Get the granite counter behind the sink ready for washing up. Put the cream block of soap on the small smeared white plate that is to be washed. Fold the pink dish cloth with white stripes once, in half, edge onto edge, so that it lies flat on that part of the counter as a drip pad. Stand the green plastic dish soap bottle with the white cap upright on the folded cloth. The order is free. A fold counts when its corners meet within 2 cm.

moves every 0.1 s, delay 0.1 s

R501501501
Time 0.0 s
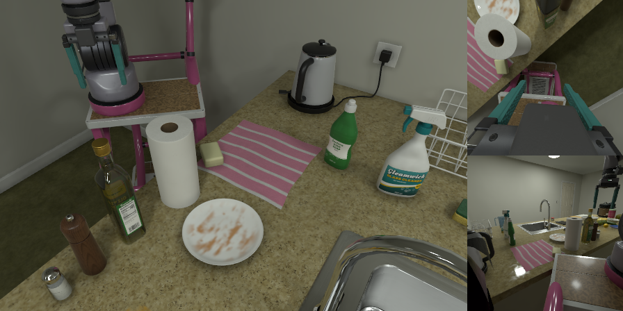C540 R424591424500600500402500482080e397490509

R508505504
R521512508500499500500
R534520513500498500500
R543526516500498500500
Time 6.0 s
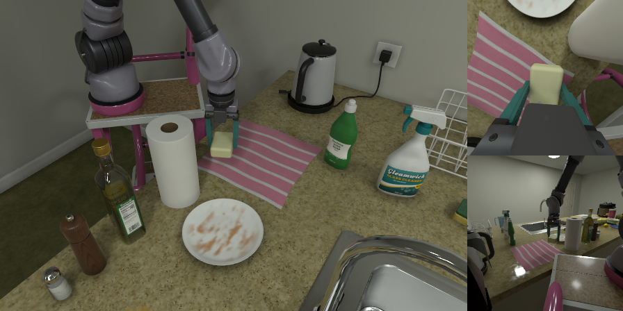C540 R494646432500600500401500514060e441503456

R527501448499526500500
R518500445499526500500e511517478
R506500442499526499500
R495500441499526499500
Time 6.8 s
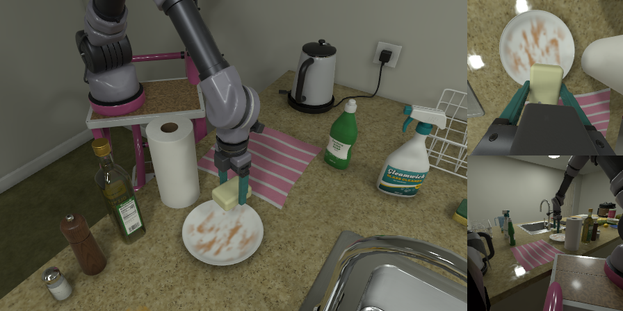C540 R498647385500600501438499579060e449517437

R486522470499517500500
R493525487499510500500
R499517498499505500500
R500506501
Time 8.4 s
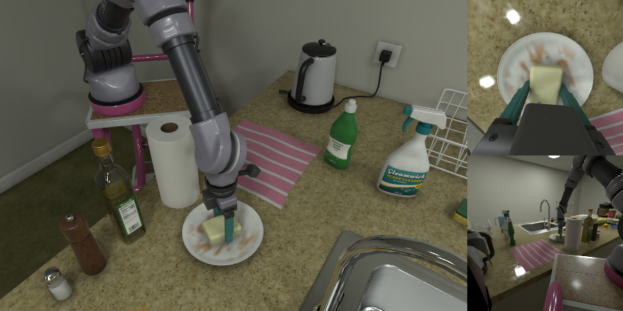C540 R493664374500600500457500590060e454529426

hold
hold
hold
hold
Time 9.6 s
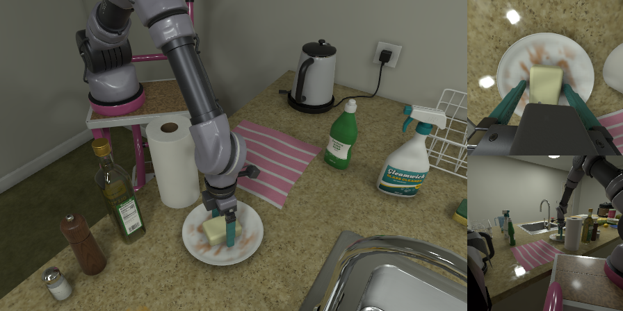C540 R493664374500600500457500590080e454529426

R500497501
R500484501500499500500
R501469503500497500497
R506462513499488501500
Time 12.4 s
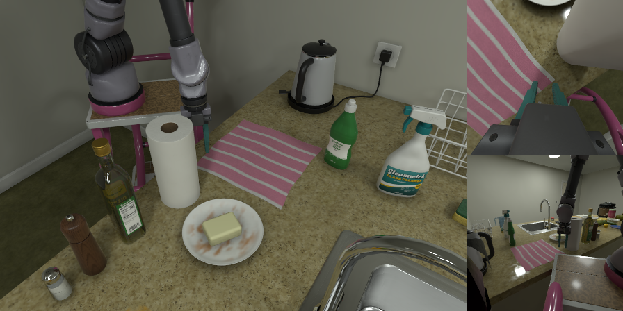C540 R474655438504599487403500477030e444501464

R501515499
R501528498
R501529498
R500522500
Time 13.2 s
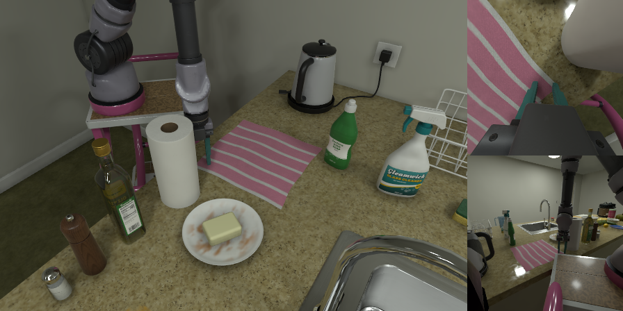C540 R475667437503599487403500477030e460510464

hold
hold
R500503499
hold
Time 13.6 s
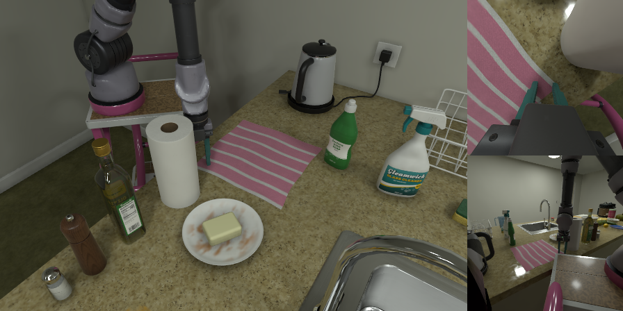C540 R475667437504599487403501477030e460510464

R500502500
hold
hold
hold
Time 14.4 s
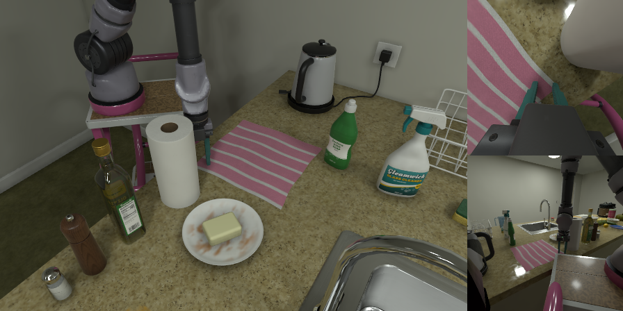C540 R475667437503599487403500477030e460510464

hold
hold
R500504500500500500490
R500504500500500500490
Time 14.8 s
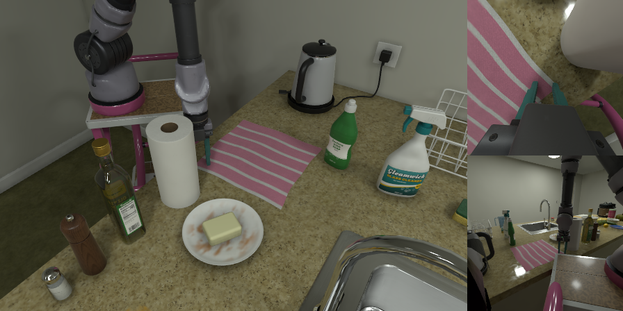C540 R475667437503599487403500477030e460510464

R500504500500500500490
hold
hold
R500505500499500500481
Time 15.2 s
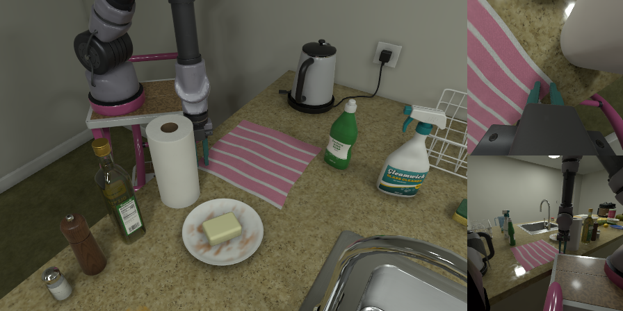C540 R475667437503599487403500478020e459510463

hold
hold
hold
hold
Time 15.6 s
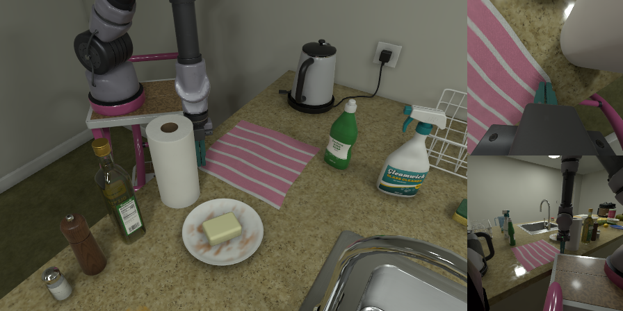C540 R474667437503599486403500478002e460510464

hold
R500502499
hold
hold
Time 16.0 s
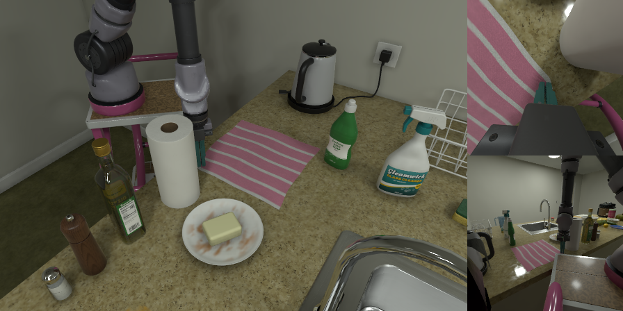C540 R474667437503599486403500477002e460510464

hold
hold
hold
R501500501
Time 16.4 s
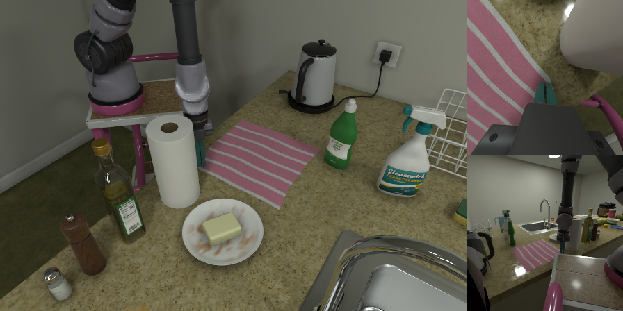C540 R474667437503599486403500477002e460510464

R508489504500496500500
R517477509500491500500
R529474517500485500500
R539477524500481500500
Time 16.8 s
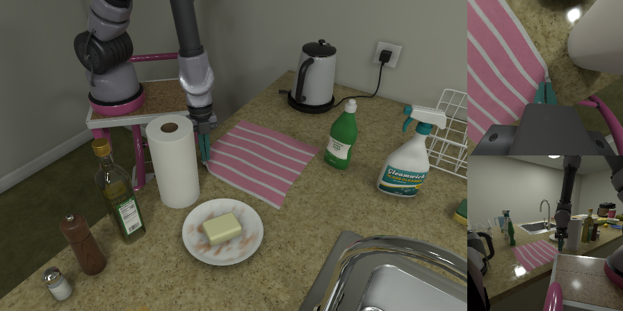C540 R481659440505599487406500465002e452505465

R546484528500480500500
R548491529500481500500
R550498528500481500500
R552501525501479500500
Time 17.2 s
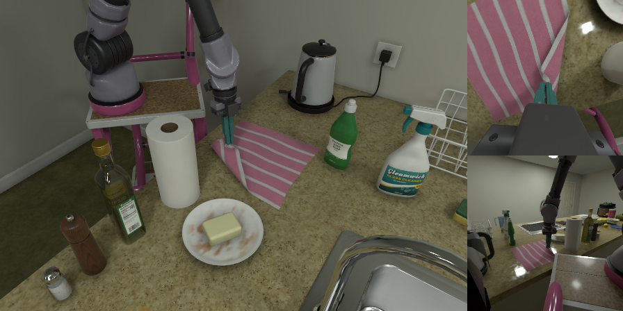C540 R499654451507599488418499443002e452505467

R552504523501478499500
R552504523500478499500
R550502527500477499500
R548498530500476500500e516515491
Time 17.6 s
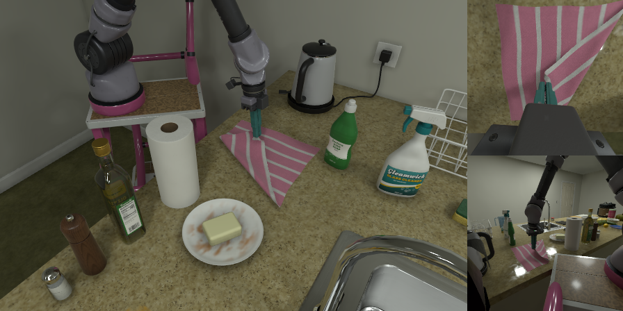C540 R523655463511599492443500418002e463512464

R543493534500474500500
R533487535500472499500
R503479528500474499500
R472474518501478499500
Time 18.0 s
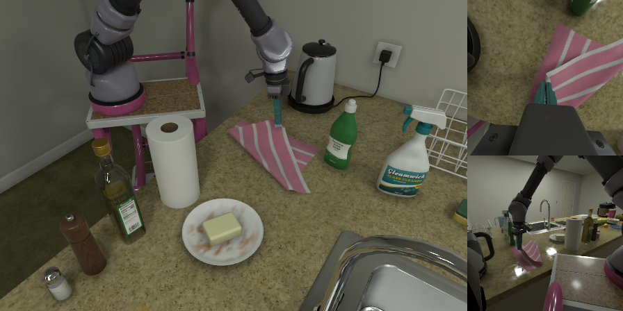C540 R535650476513599496479499402002e465515462

R454472512501481500500
R450478510500483500500
R455499513500482501500
R463523516500482501500
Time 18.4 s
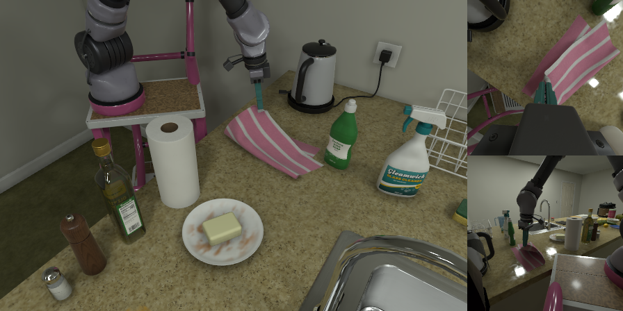C540 R518641480515599500502500400002e451506462

R475541517500483501500
R484548518500486500500
R489545515500489500500
R492534512500491500500
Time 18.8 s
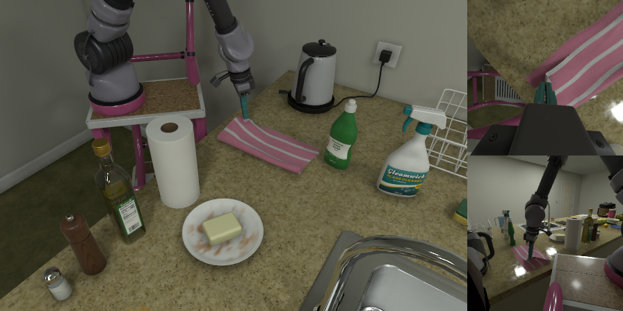C540 R508660487513599504527500404002e461511466

R495519507
hold
hold
hold
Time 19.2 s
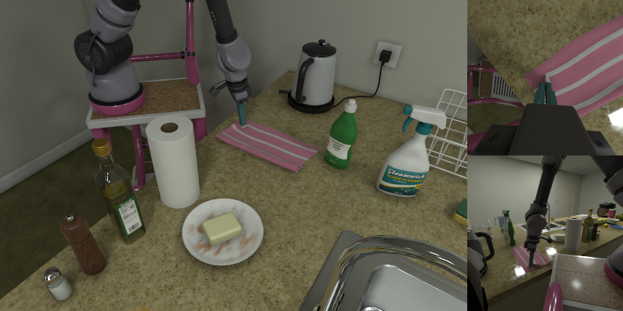C540 R507664489513599504531500405002e465513470

R500488500
R500476500
R499474505
R499482510
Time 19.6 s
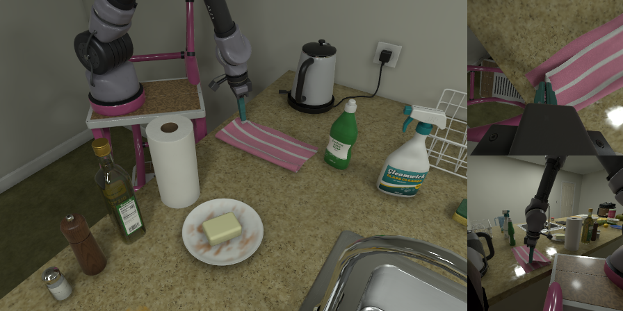C540 R507657489513599504531500405002e458509466

R499501509
R500518506
R500526504
R501524503
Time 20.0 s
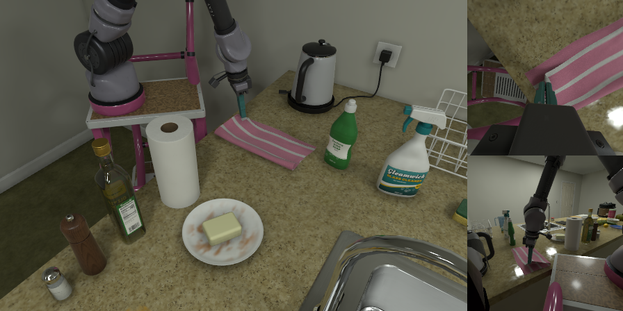C540 R507659492513599504531500405002e460509468

R500515502
hold
hold
hold
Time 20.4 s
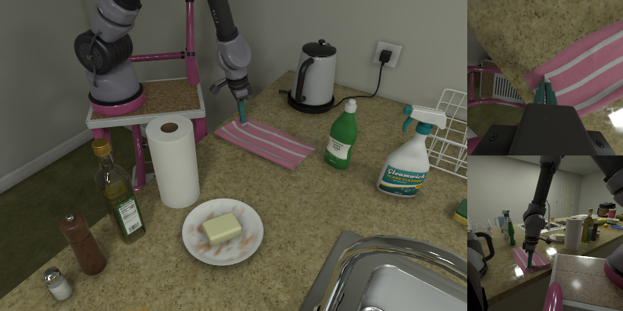C540 R507664492513599504531500405002e466512473

hold
hold
R499502501
hold
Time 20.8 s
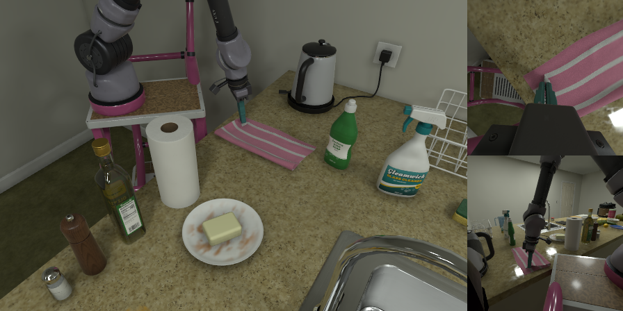C540 R507664492513599504531500405002e466512473

hold
hold
R502501503
R505501505500500500540
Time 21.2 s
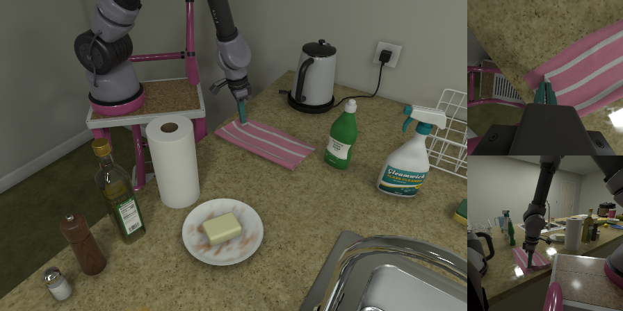C540 R507665492513599504531500405002e466513473

R504501504500500500540
R501501501500500500540
R499501501500500500540
R499501501500500500513
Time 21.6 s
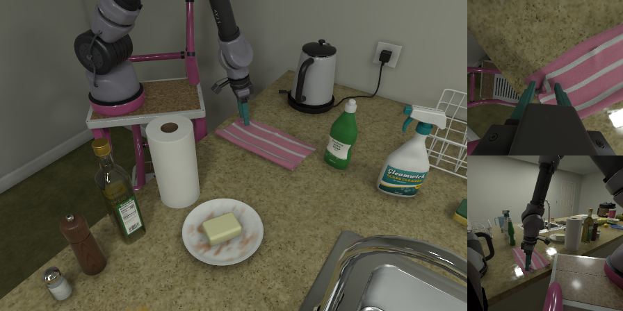C540 R509665493513599504531500405042e467513473

hold
R500501500
hold
R499501502
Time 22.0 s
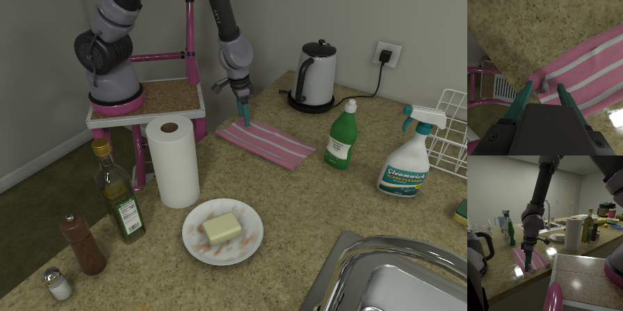C540 R509665493513599504531500405053e467513473

R498503507
R496506514
R495505519
R495502521
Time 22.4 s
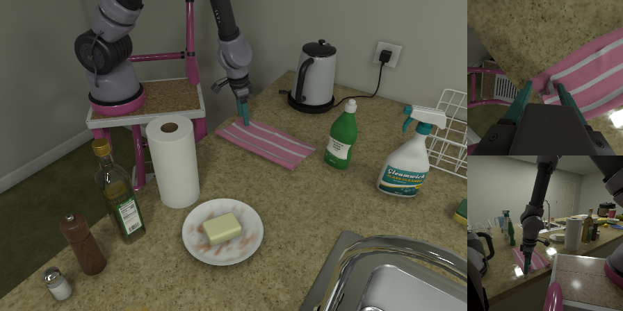C540 R508666498513599505531500405053e469513479

R495501521
R495501521e499497518
R495501521e499497517
R495501519e498498515
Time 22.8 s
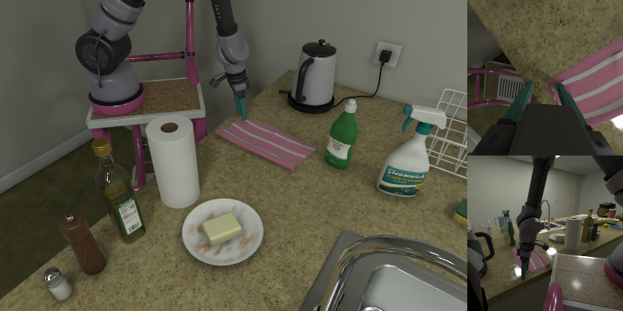C540 R506666506513599504531500405053e469513485

R496502512e498498509
Re498499502
R499501501
hold
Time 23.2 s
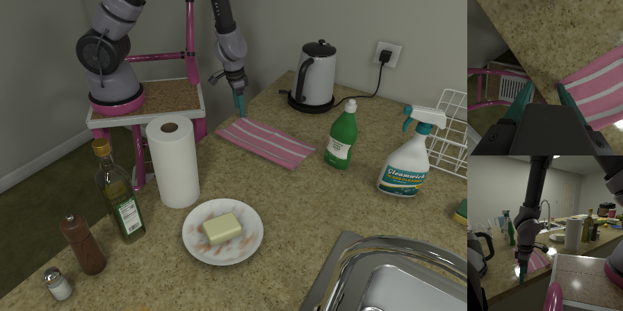C540 R505666510513599504531500405053e469512490

R499498500
R499485501500500499500
R502470499500500498500
R512461487501501496500
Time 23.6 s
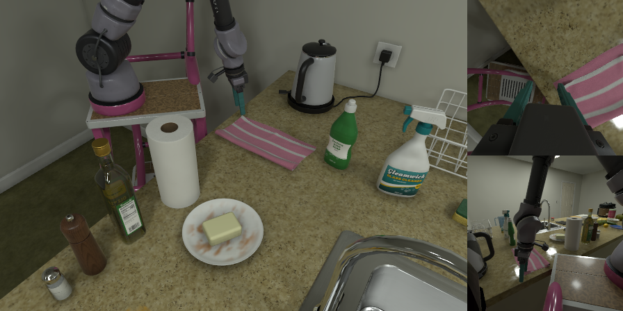C540 R505659510514599504531500405053e463508485

R522461475502501495500
R530465465502501495500
R535470461502501495503
R537472459502501494500
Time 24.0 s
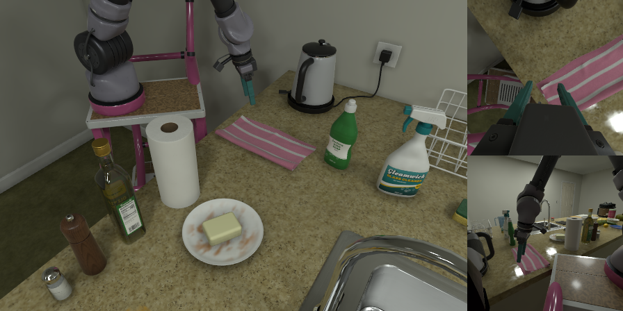C540 R517644496522597507529500404053e452504467

R537472458501501494500e481502463
R537471458501501494500
R537471458502502494500
R537471459502502494500
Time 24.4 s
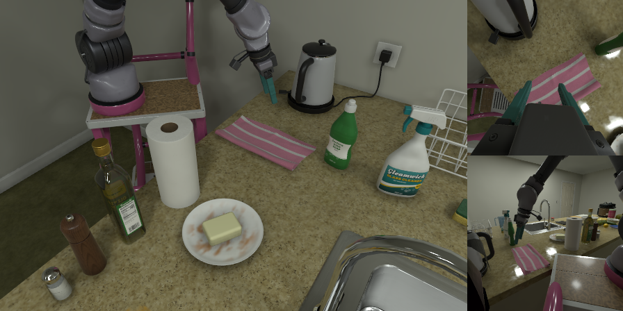C540 R531633481529595508528500404056e447506456

R537472459501501494500
R537472459501501494500
R536471459501501494503
R536471458501501494500
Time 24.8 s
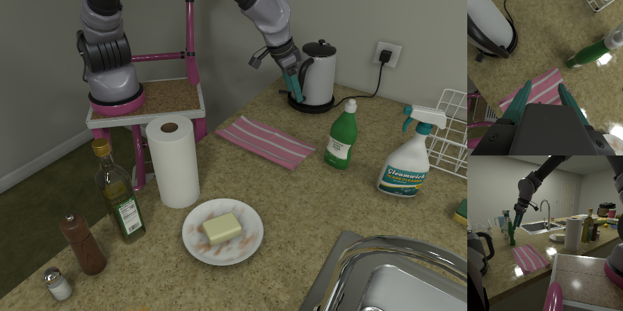C540 R547620463537593510526500403056e443509444

R537471459502502494504
R537471460502502493500
R535473461501501494500
R529483470501501495500
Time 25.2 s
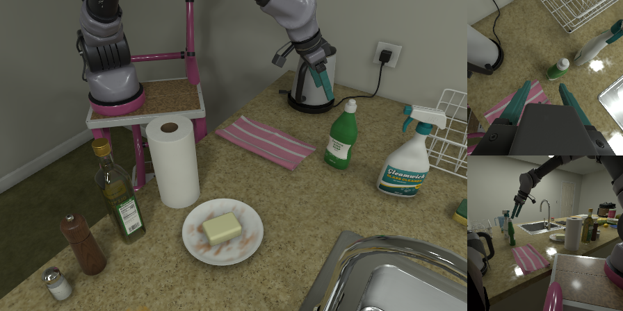C540 R563608445545589511524500403060e444516435

R522493481501501496500
R512499492
R504500498
hold
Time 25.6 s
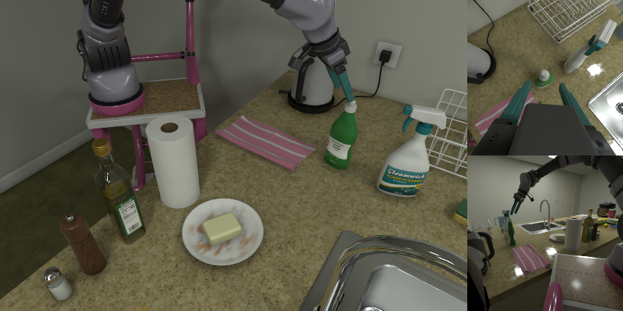C540 R571604438548587512523501403060e448521430

hold
hold
hold
R499500501
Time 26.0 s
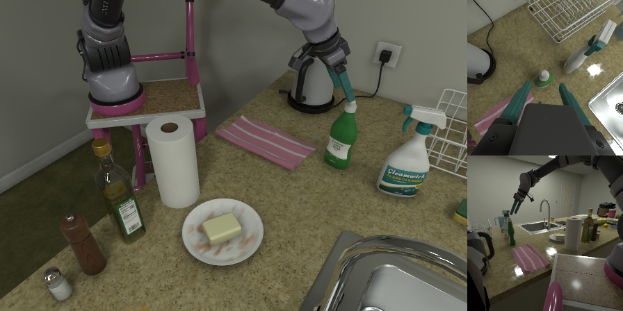C540 R571604438549587512523501403060e447521430

hold
hold
hold
R505511504
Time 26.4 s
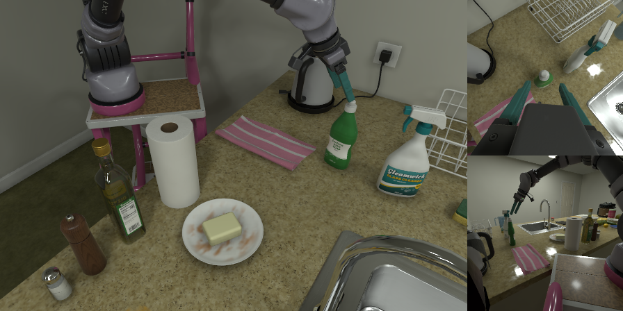C540 R571604438549587512523501403060e447521430

R512522506500500500494e515512497
R515528507e519516496
R515527506499500500489
R514526505
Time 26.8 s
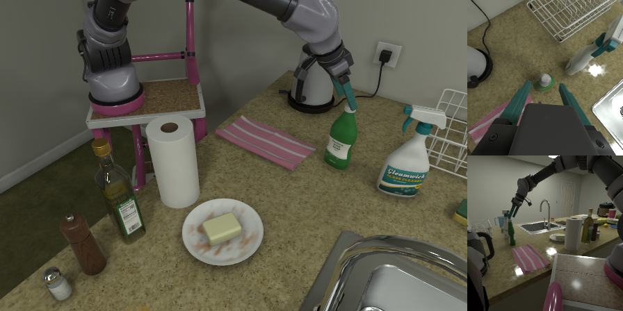C540 R577614440548587512523500403049e455527429

R512523504
R506513502500500499500
R502504502
hold
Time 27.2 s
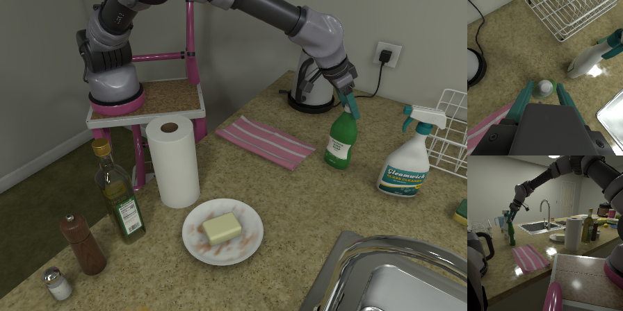C540 R580620441549587512523500403049e459530429

R499500501500500500460
R499500501500500500460
R499500501500500500460
hold
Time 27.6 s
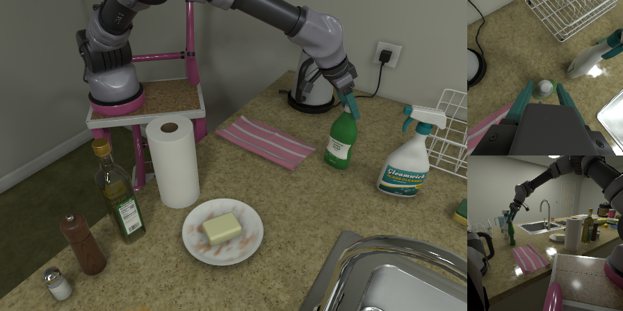C540 R580620441549587512523500403049e459530429

R499500501500500500460
R500500501500500500490
R500500501500500500490
R499500501500500500490
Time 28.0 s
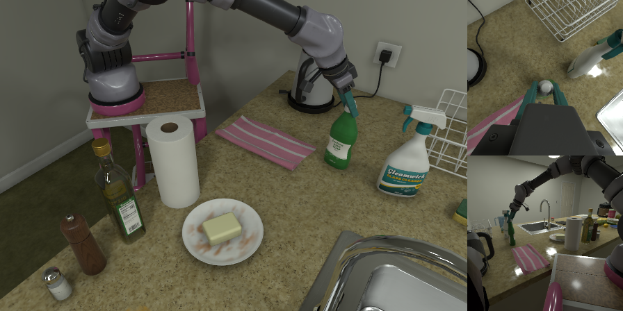C540 R580620441548587512523500403030e459530429

hold
hold
hold
hold
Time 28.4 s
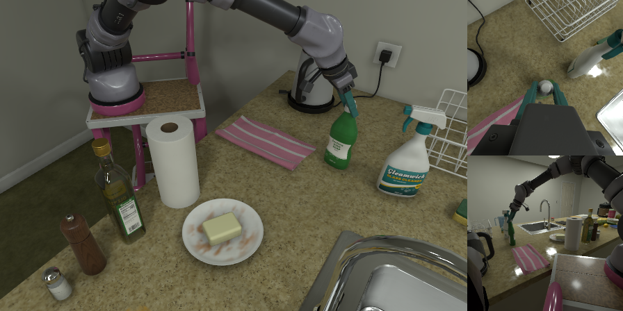C540 R580620441549587512523500403030e459530429

hold
R500483501500501500500
R497468502500502500500
R485462509500502499500
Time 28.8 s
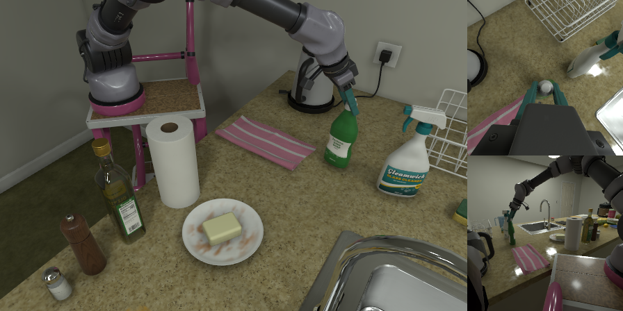C540 R580616441548587512522501403030e459530430

R469471515500503499500
R457482522500504500500
R452492526499504500500
R450499526499504500500
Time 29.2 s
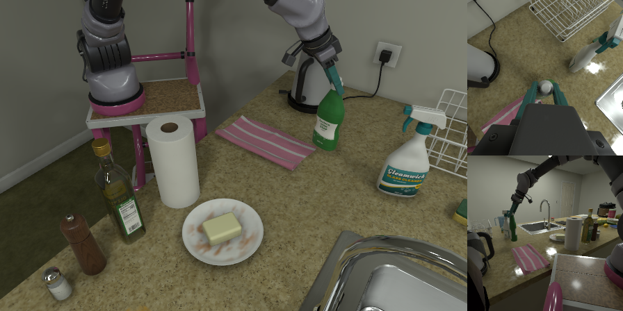C540 R564606449550586509517500401030e444513438

R449499526500503500500
R449499527500503501500e464473525
R450499527500504501500e465474529
R450499527500504501500
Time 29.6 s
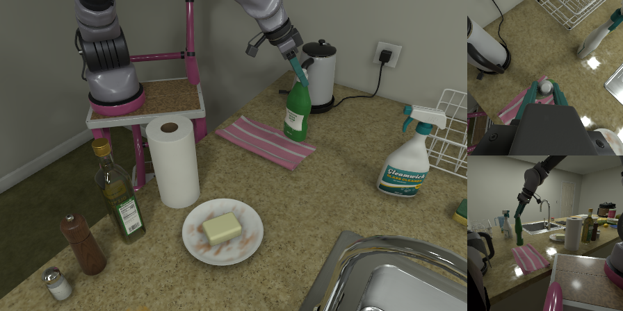C540 R545606458550586506512500401030e432504446

R453502525500503500500
R465512518499502500500
R480520510499502500500
R492515505
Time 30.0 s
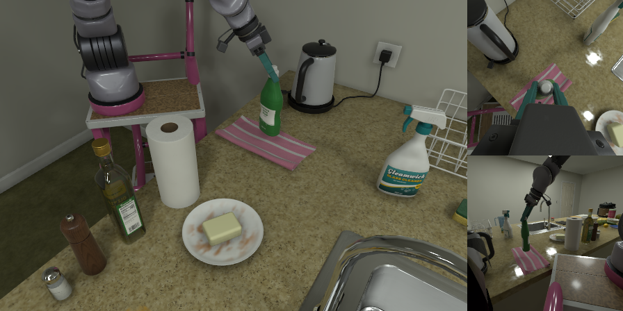C540 R528611467550586504507500400030e421495461

hold
hold
R500500501
R500501501
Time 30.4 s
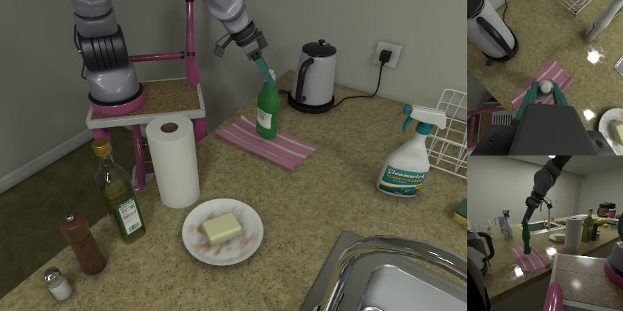C540 R527612467550587503507500400030e421495461

R500508501
R500514501
R500515502
R500512501
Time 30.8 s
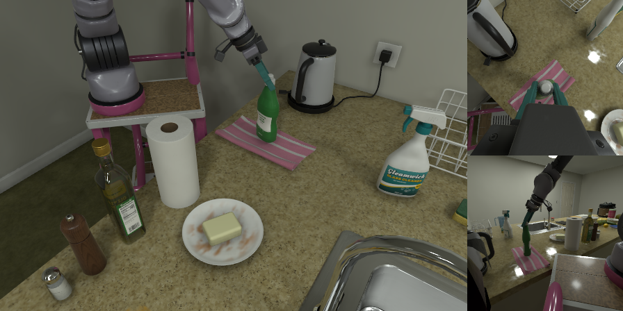C540 R527617468550586504507500400030e425496461

R499509501
R499507501
R500504501
hold
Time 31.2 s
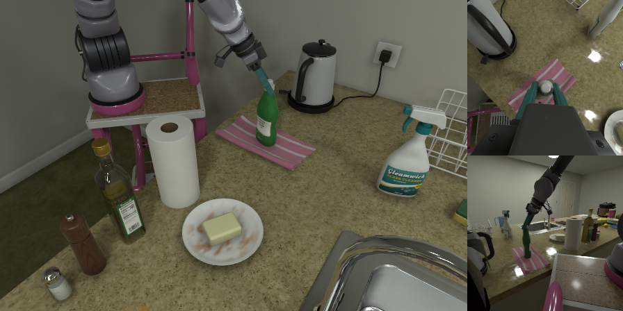C540 R527620467550586504507500400030e427496462

hold
R499500501
hold
hold
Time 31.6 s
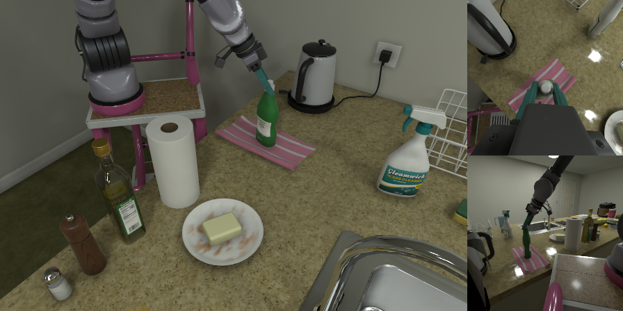C540 R527620467550587504507500400030e428496462

R500500501
R500501501
hold
hold
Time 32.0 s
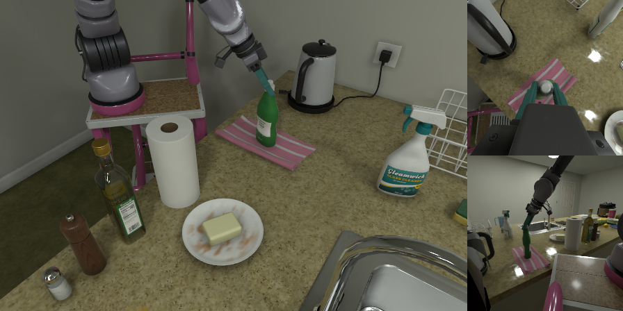C540 R527620467550587504507500400030e428496462

R500502501500500500534
hold
hold
hold
